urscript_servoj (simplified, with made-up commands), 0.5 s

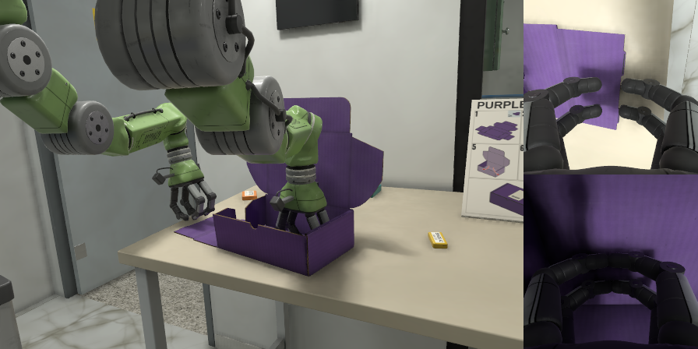R joints -20 3 43 40 32 -103 -36, 508 -41 -2, 1 0 -100, 3 100 0, 0, tips 18 -8 129, 18 4 128, -18 7 129, -18 -5 129. L joints 18 5 32 56 55 -120 -69, 501 274 17, -1 -26 -97, 4 97 -26, 20, tips 18 18 130, 18 -18 131, -18 -18 131, -18 18 130. Torso joints 779. Base. Camera -178 -495 352, 76 61 -22, 62 -78 -6
right: servoj([-0.3493, 0.0474, 0.7497, 0.7030, 0.5644, -1.8019, -0.6242])
right: rq_move(255)
right: set_thumb([0.018, -0.008, 0.129])
right: set_index([0.018, 0.004, 0.128])
right: set_middle([-0.018, 0.007, 0.129])
right: set_ring([-0.018, -0.005, 0.129])
left: servoj([0.3196, 0.0790, 0.5516, 0.9765, 0.9600, -2.0945, -1.2018])
left: rq_move(214)
left: set_thumb([0.018, 0.018, 0.130])
left: set_index([0.018, -0.018, 0.131])
left: set_middle([-0.018, -0.018, 0.131])
left: set_ring([-0.018, 0.018, 0.130])
set_torso([0.779])
set_base([0.000, 0.000, 0.0000])

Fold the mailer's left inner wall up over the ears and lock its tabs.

right: servoj([-0.3479, 0.0716, 0.7059, 0.6785, 0.5503, -1.7603, -0.6396])
right: set_thumb([0.018, 0.006, 0.120])
right: set_index([0.018, -0.017, 0.113])
right: set_middle([-0.018, -0.015, 0.114])
right: set_ring([-0.018, 0.016, 0.113])
left: servoj([0.2894, 0.1305, 0.4874, 0.9375, 0.8855, -1.9973, -1.2314])
left: set_ring([-0.018, 0.018, 0.131])
set_torso([0.778])
set_base([0.000, 0.000, -0.0001])
